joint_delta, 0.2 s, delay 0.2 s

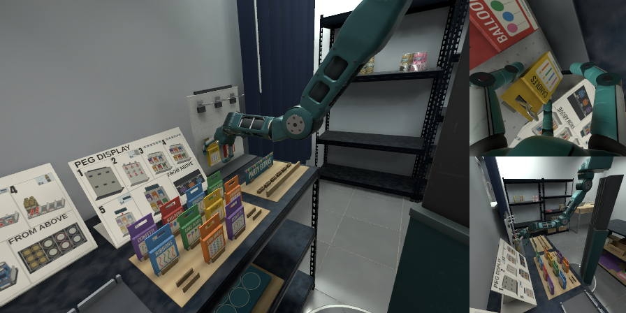R joints -27 27 66 -49 -42 -90, 654 235 126, 52 31 -80, -79 53 -31, 89, tips 0 -53 152, 44 25 152, -47 27 153. Torso joints 793. Base. Camera -236 462 462, 88 -31 -37, -37 -92 -11

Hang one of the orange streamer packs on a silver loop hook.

R500390752602398361499t500501501i500500500m502499500 B500500500
